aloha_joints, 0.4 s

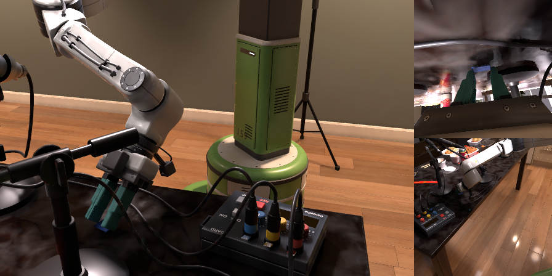R joints -27 74 -102 77 -150 74 -84, 673 548 24, 64 30 -71, -42 91 0, 31. Torso joints 390. Camera 797 1132 436, -45 -79 -42, -87 49 0
[-0.475, 1.296, -1.783, 1.342, -2.610, 1.297, -1.466, 0.32, 0.390]

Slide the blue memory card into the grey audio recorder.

[-0.694, 1.297, -1.741, 1.017, -2.489, 1.512, -1.225, 0.00, 0.390]
